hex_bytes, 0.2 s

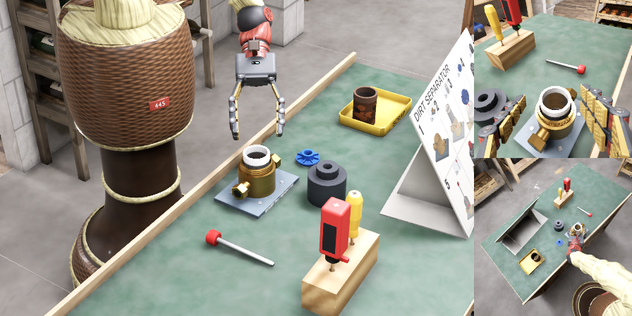R 14 956 1451, 0 54 -84, -100 0 1, 83. Camera 1102, -2 58 81, 100 3 0

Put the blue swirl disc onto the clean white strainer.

7F376172E80F6D27F19AB
